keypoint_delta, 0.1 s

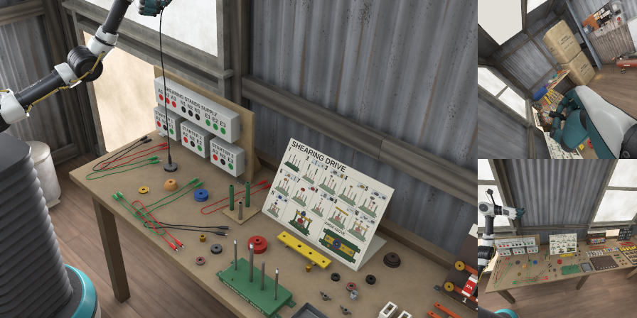R -195 492 1445, 96 26 -9, -9 0 -100, 2, tips 17 34 106, 19 57 108, 7 45 63, -10 43 56, -22 42 51. Base. Camera 1271, 0 59 81, 100 0 0

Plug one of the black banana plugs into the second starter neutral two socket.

R487506525500500509503500518t500504498i501495498m500499501r500500500l501499500 B500500500
